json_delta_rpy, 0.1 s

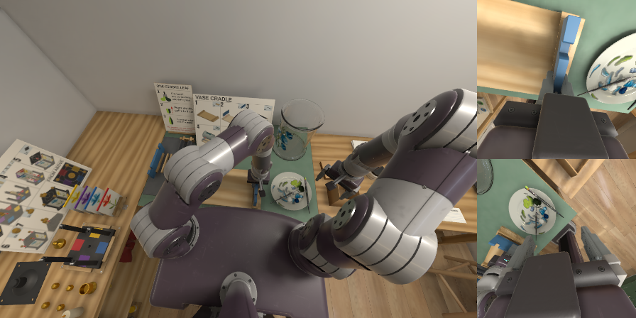R 290 -321 251, 0 0 -100, -64 -77 0, 94. L 341 -48 72, 1 1 -100, 0 -100 -1, 16. Base. Head 6 60. Camera 8 4 895, 49 5 -87, 10 -100 0

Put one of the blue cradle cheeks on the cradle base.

{"left": {"position": {"x": 0.8, "y": 0.3, "z": -2.1}, "grip": 0.00}}
